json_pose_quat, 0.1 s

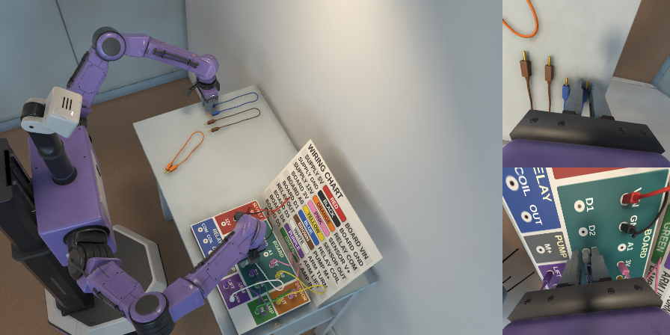R 500 -322 62, 1 -1 -100, 98 18 1, 22. L 559 331 23, 0 0 -100, -14 99 0, 18. Base. Camera 256 -811 1454, 22 49 -84, 95 -32 6
{"right": {"position": [0.500, -0.322, 0.062], "rotation": [0.007, 0.641, 0.767, 0.001], "gripper": 0.022}, "left": {"position": [0.559, 0.331, 0.023], "rotation": [0.000, 0.073, -0.997, -0.002], "gripper": 0.018}, "base": [0.000, 0.000, 0.000]}

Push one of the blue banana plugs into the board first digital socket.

{"right": {"rotation": [0.007, 0.642, 0.767, 0.001]}, "left": {"position": [0.558, 0.331, 0.017], "gripper": 0.000}}
